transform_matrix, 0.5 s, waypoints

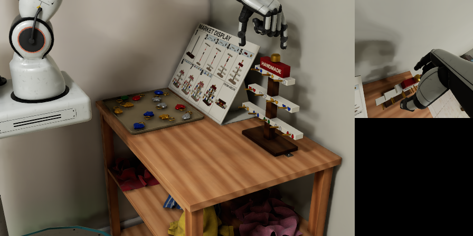R 735 -190 337, 9 4 -100, 66 -75 3, 75, tips 22 0 177, 22 132 179, 9 62 106, -14 57 93, -30 55 84. Camera -146 -1335 726, 41 81 -42, 89 -45 -1
matrix: 0.747 0.659 0.089 0.735 0.658 -0.752 0.035 -0.190 0.090 0.032 -0.995 0.337; gripper: 0.075; thumb: 0.022 0.000 0.177; index: 0.022 0.132 0.179; middle: 0.009 0.062 0.106; ring: -0.014 0.057 0.093; little: -0.030 0.055 0.084

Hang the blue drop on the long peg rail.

matrix: 0.462 0.872 0.163 0.712 0.870 -0.481 0.111 -0.058 0.175 0.090 -0.980 0.310; gripper: 0.050; thumb: 0.022 0.020 0.176; index: 0.022 0.117 0.178; middle: 0.009 0.062 0.105; little: -0.031 0.056 0.084
